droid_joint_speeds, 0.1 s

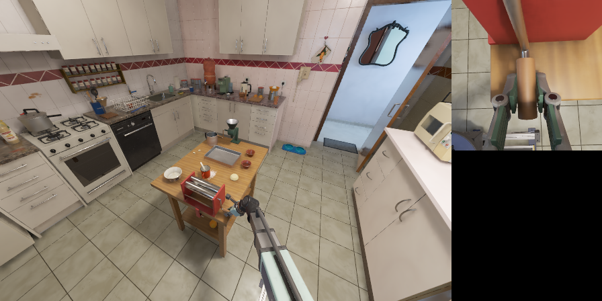R joints -35 73 64 87 37 -56 -71, 529 470 33, 0 60 -80, 100 -1 -1, 21. Torso joints 686. Base. Camera 33 213 913, 72 39 -58, 48 -88 0

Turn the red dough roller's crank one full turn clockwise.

[0.00, 0.00, 0.000, 0.000, 0.00, 0.00, 0.00, 1.00, 0.000, 0.000, 0.000, 0.00]
